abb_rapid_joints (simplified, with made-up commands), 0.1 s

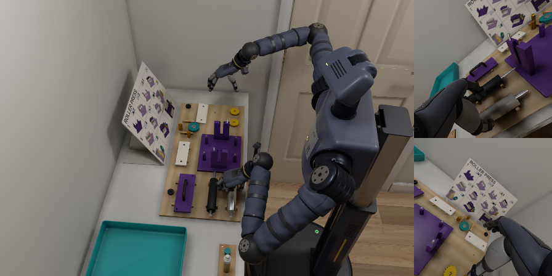R joints 123 83 -123 120 73 -56 36, 490 -357 1048, 0 1 -100, 99 11 0, 96, tips 15 -12 123, 21 106 124, 4 106 125, -13 107 122, -28 104 102. L joints 40 27 -76 132 9 -109 85, 381 58 893, 0 0 -100, -99 -11 0, 53, tips 15 -13 125, 23 -81 125, 6 -81 125, -10 -40 66, -22 -39 59. Torso joints 731. Base. Camera 293 947 2147, 14 -67 -73, -98 -20 0
T_ROB_R: MoveAbsJ [123.0,82.5,-122.9,119.6,73.2,-56.3,36.0], v10, fine, tool0;
T_ROB_R: g_MoveTo 96.0;
T_ROB_R: Set_thumb [15.0,-12.0,123.1];
T_ROB_R: Set_index [21.1,105.6,124.2];
T_ROB_R: Set_middle [4.0,106.3,125.3];
T_ROB_R: Set_ring [-12.5,106.7,121.6];
T_ROB_R: Set_little [-28.2,104.4,102.2];
T_ROB_L: MoveAbsJ [39.8,27.5,-75.7,131.7,8.9,-109.3,84.7], v10, fine, tool0;
T_ROB_L: g_MoveTo 52.9;
T_ROB_L: Set_thumb [15.3,-13.1,124.5];
T_ROB_L: Set_index [23.3,-81.3,125.3];
T_ROB_L: Set_middle [5.9,-80.8,125.4];
T_ROB_L: Set_ring [-9.7,-40.2,66.4];
T_ROB_L: Set_little [-21.6,-39.2,59.5];
Set_torso [730.7];
Set_base [0.0,0.0,0.0];

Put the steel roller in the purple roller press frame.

T_ROB_R: MoveAbsJ [122.2,84.0,-122.7,117.7,73.9,-55.4,32.4], v200, fine, tool0;
T_ROB_L: MoveAbsJ [39.0,27.7,-76.1,131.3,8.0,-108.4,85.3], v60, fine, tool0;
T_ROB_L: g_MoveTo 53.5;
T_ROB_L: Set_thumb [15.5,-12.7,124.5];
T_ROB_L: Set_index [23.3,-81.5,125.3];
T_ROB_L: Set_middle [5.8,-81.1,125.4];
T_ROB_L: Set_ring [-9.7,-40.3,66.5];
T_ROB_L: Set_little [-21.5,-39.2,59.5];
